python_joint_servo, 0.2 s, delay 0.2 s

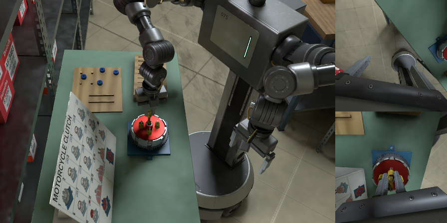R joints 106 2 -112 96 -67 14 113, 493 -29 129, 0 0 -100, -94 33 0, 18. L joints -30 137 33 116 -65 31 149, 448 390 293, 0 0 -100, 0 -100 0, 110. Torso joints 777. Camera 1080 665 1151, -47 -48 -74, -78 62 9
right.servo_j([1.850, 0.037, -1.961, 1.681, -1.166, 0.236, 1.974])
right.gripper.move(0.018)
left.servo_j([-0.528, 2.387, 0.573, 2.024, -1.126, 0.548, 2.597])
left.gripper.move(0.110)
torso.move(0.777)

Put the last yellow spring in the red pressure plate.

right.servo_j([1.796, 0.028, -1.985, 1.663, -1.147, 0.186, 1.964])
right.gripper.move(0.008)
left.servo_j([-0.527, 2.386, 0.573, 2.025, -1.126, 0.548, 2.597])
